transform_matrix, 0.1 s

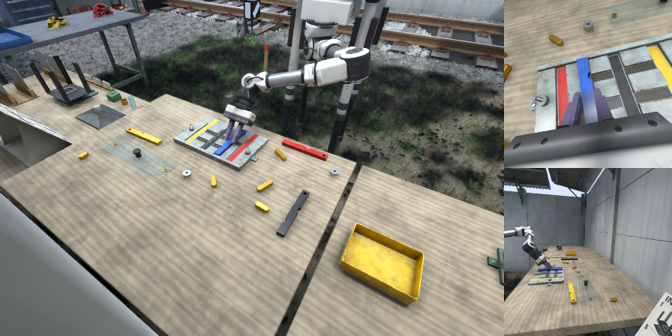R 778 -111 36, 69 -1 -72, -1 -100 0, 24. Base. Camera 1379 357 615, -61 -38 -70, -52 85 0
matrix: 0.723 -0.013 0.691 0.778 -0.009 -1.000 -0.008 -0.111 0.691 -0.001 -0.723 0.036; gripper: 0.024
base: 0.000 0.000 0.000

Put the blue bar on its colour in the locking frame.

matrix: 0.722 -0.013 0.692 0.778 -0.009 -1.000 -0.009 -0.111 0.692 0.000 -0.722 0.035; gripper: 0.034
